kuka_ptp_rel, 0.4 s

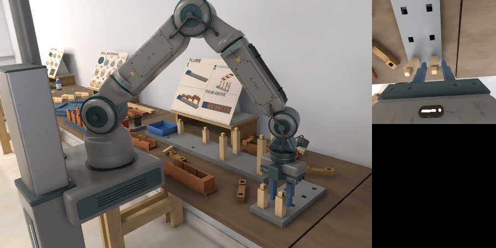R joints 51 43 -9 102 11 35 -66, 338 -436 68, 0 0 -100, 0 -100 0, 38. Torso joints 576. Base. Camera -329 -837 548, 61 73 -32, 75 -66 -5

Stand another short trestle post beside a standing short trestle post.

PTP_REL {A1 0.15, A2 1.09, A3 0.22, A4 -0.19, A5 0.14, A6 -0.74, A7 -0.06}
